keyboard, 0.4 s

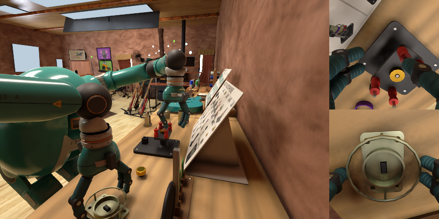R -139 297 301, 0 100 1, 56 -1 83, 90, tips 0 -55 146, 12 52 147, -12 52 146. L 34 209 570, -2 100 -2, -93 -3 -38, 47, tips 0 32 144, 12 -33 147, -12 -33 147. Base. Camera 328, 0 26 97, 100 1 0

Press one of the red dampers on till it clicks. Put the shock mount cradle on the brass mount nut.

R> x16 thumb 0 4 0 index 0 -3 0 middle 0 -3 0 L> z8 thumb 0 4 1
